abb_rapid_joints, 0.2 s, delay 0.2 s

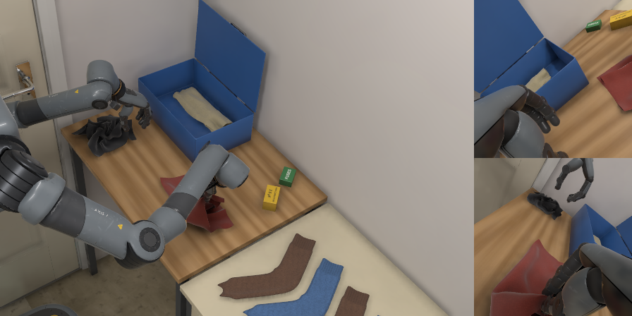R joints 38 35 -40 78 82 -67 -58, 591 -111 887, 0 3 -100, 8 100 3, 0, tips 16 35 124, 24 50 125, 6 50 126, -13 47 121. L joints 5 21 -22 116 7 -83 30, 522 189 942, -10 -1 -100, -100 0 10, 37, tips 16 -20 123, 26 -73 125, 6 -73 125, -15 -73 121. Torso joints 761. Base. Camera -69 -1134 2242, 42 57 -70, 84 -54 7
T_ROB_R: MoveAbsJ [37.8,35.0,-39.5,78.4,82.4,-66.7,-58.4], vmax, fine, tool0;
T_ROB_R: g_MoveTo 0.0;
T_ROB_R: Set_thumb [16.3,34.6,124.3];
T_ROB_R: Set_index [23.7,49.6,124.7];
T_ROB_R: Set_middle [5.6,50.3,125.9];
T_ROB_R: Set_ring [-12.6,47.4,120.5];
T_ROB_L: MoveAbsJ [5.0,21.1,-21.7,116.0,7.4,-83.3,29.7], vmax, fine, tool0;
T_ROB_L: g_MoveTo 36.6;
T_ROB_L: Set_thumb [16.3,-20.1,123.4];
T_ROB_L: Set_index [25.9,-73.1,124.7];
T_ROB_L: Set_middle [5.6,-73.2,124.9];
T_ROB_L: Set_ring [-14.9,-73.0,121.1];
Set_torso [761.3];
Set_base [0.0,0.0,0.0];

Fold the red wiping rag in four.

T_ROB_R: MoveAbsJ [38.1,34.7,-40.0,79.2,81.4,-66.5,-56.9], vmax, fine, tool0;
T_ROB_R: Set_thumb [20.4,66.7,109.8];
T_ROB_R: Set_index [21.8,31.5,116.0];
T_ROB_R: Set_middle [5.6,38.7,119.4];
T_ROB_R: Set_ring [-12.1,47.2,120.4];
T_ROB_L: g_MoveTo 36.8;
T_ROB_L: Set_index [25.6,-73.1,124.7];
T_ROB_L: Set_ring [-14.6,-72.3,121.9];
Set_base [-0.2,0.0,0.0];
